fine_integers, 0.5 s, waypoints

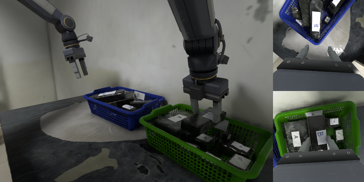R 671 -239 138, 31 -3 -95, -10 -100 0, 57. L 523 295 203, 17 -19 -97, -75 -66 0, 67. Camera 210 -426 337, 65 71 -28, 74 -67 1
67090,-23937,13836,30804,-1472,4953,5725,52297,29491,20291,27452,-12481,3639,6686

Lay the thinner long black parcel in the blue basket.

67386,-14723,17836,31017,16,4834,4886,52319,29466,20227,27451,-12481,3642,6686
